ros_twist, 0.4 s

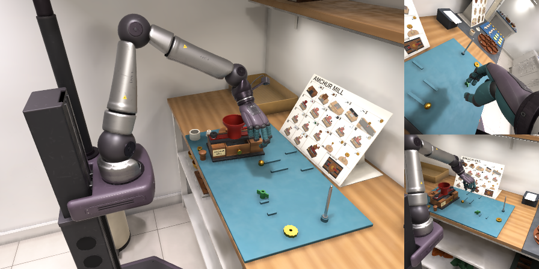R 526 -51 181, 5 1 -100, 17 -98 0, 26, tips 15 26 125, 24 68 125, 6 68 125, -10 40 66, -21 39 59. Base. Camera 113 -862 748, 22 83 -51, 96 -28 -5

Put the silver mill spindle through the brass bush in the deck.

twist: {linear: {x: 0.104, y: -0.244, z: 0.005}, angular: {x: -0.01, y: 0.06, z: 0.35}}
gripper: {position: 0.026}
thumb: {thumb_x: 0.000, thumb_y: 0.000, thumb_z: 0.000}
index: {index_x: 0.000, index_y: 0.000, index_z: 0.000}
middle: {middle_x: 0.000, middle_y: 0.000, middle_z: 0.000}
ring: {ring_x: 0.000, ring_y: 0.000, ring_z: 0.000}
little: {little_x: 0.000, little_y: 0.000, little_z: 0.000}
cmd_vel: {linear: {x: 0.000, y: 0.000}, angular: {z: 0.000}}
